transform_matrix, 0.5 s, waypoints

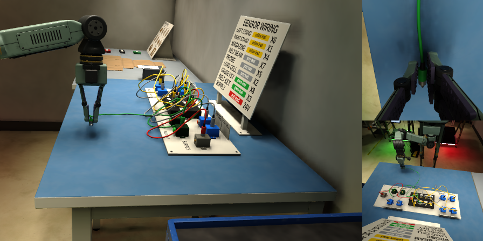R 673 -251 59, 1 -9 -100, 100 4 0, 12. Base. Camera 715 -1257 397, 21 92 -32, 98 -19 9
matrix: -0.045 0.999 0.005 0.673 0.995 0.045 -0.094 -0.251 -0.094 0.001 -0.996 0.059; gripper: 0.012
base: 0.000 0.000 0.000

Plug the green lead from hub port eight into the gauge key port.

matrix: 0.481 0.873 0.082 0.737 0.859 -0.488 0.154 -0.235 0.175 -0.003 -0.985 0.133; gripper: 0.000
